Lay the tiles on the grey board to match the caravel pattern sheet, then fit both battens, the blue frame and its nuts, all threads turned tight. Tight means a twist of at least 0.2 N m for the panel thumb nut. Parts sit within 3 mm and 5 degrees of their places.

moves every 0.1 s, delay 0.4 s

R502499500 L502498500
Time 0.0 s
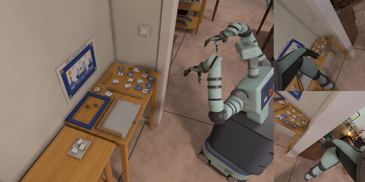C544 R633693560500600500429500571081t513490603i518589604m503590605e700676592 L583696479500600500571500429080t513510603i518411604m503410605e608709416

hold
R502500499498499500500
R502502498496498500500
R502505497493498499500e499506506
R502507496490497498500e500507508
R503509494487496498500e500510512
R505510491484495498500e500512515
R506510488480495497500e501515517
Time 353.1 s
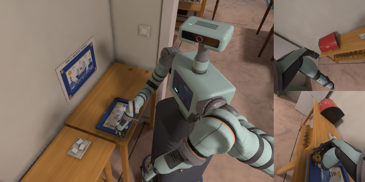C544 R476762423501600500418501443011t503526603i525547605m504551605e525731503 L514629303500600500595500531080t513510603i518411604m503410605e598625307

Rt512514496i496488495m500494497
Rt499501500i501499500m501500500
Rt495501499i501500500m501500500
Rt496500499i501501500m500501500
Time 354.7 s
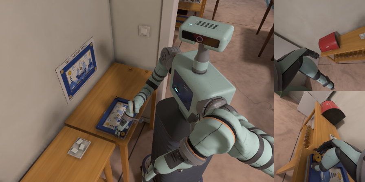C544 R476762423501600500421501439036t511515604i519564605m504564605e525730503 L515629303500600500595500531080t513510603i518411604m503410605e598625307

hold
R501498501499499500500
hold
hold
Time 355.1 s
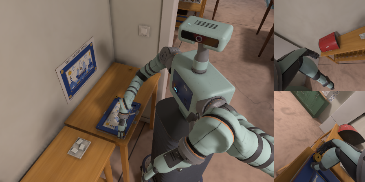C544 R476762423500600501471501404035t513515605i518563605m504563606e507719513 L514629303500600500595500531080t513510603i518411604m503410605e598625307

Rt500506500i500496501m500494500
hold
Rt500505500i500495500m500494500
Rt500505500i500493500m500494500
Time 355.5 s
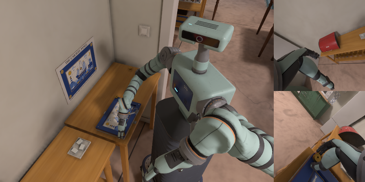C544 R476762423500600500472500404036t513515605i518563605m504563606e506718514 L515629303500600500595500531080t513510603i518411604m503410605e598625306

Rt500505500i500494500m500494500
Rt500500499i500494500m500494500
Rt500502499i500498499m500499499
Rt501513496i499492497m500496497
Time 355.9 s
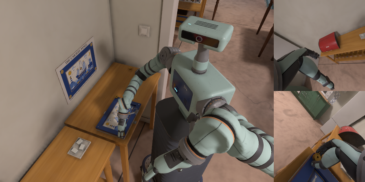C544 R476762423500600500472500404026t513520605i518559606m504557606e506718514 L514629303500600500595500531080t513510603i518411604m503410605e598625307

Rt503525492i499486494m500493496
Rt504531488i499481493m500490496
R501498501500509500500t504529488
R501499500500526500500
R501499500500538500500i498481492
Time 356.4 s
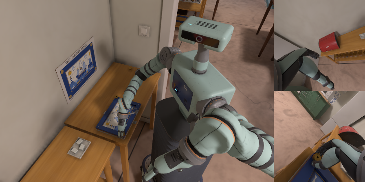C544 R476762423500600500472500404019t512522604i518554605m504553605e506718514 L514629303500600500595500531080t513510603i518411604m503410605e598625306

R501498500501542500500
R500499500501543501500e547529464
R499499501501544501500t513528489
R499498503501534501500t514529488i500484493m501489495
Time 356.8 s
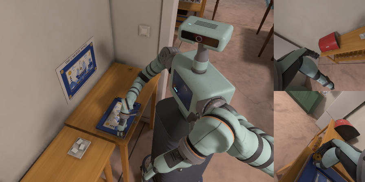C544 R476762423501600500456500410016t510524604i519553605m503552605e511721513 L514629303500600500595500531080t513510603i518411604m503410605e598625306

R501498502500516501500
hold
Rt516528488i499483493m500491496
R501498501500501500500
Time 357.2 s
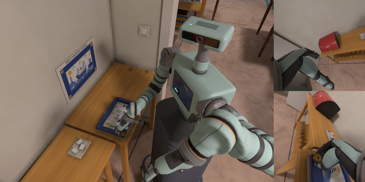C544 R476762422501600500411501454016t504524603i516552605m503553605e529733498 L515630303500600500595500531080t513510603i518411604m503410605e598625307

Rt517527488i498482493
hold
Rt510514496i499490497m500495498
Rt499500500i501499500m501500500
